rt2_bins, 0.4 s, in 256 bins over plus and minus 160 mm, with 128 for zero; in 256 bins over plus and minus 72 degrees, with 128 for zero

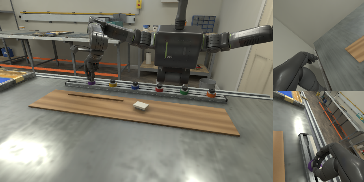R 473 -437 45, 0 -1 -100, -69 -72 0, 18, tips 14 29 124, 24 62 125, 6 62 125, -10 41 57, -22 41 52. L 504 382 332, 0 0 -100, -100 0 0, 96, tips 15 12 123, 21 -106 124, 4 -106 125, -13 -107 122, -28 -104 102. Base. Camera 1186 -51 337, -89 -17 -42, -20 98 2

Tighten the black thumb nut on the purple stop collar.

0 128 128 128 128 129 69 246 128 128 128 128 128 128 128 128 128 128 129 127 128 128 128 128 128 128 128 128 128 0 128 128 128 128 128 128 128 128 128 128 128 128 128 128 128 128 128 128
